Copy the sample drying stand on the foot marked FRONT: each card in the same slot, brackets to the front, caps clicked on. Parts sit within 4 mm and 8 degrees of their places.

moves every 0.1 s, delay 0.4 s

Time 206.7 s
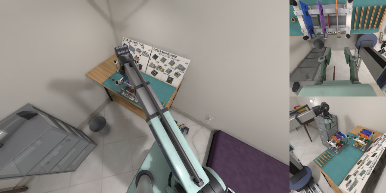C555 R469632383500600500583500444040e480582361

done
